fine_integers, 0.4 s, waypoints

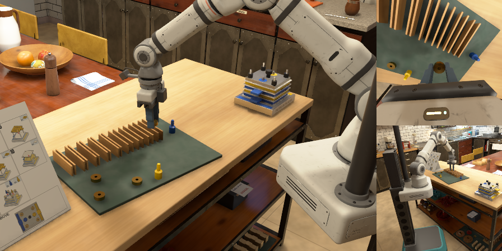R 479 449 112, -2 -7 -100, 76 -64 3, 29. Base. Camera -692 854 775, 80 -36 -48, -38 -92 5
47863,44889,11244,27956,12965,-754,2891,0,0,0

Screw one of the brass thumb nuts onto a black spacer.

56140,32678,14832,25656,17057,-2042,23,3,1,0
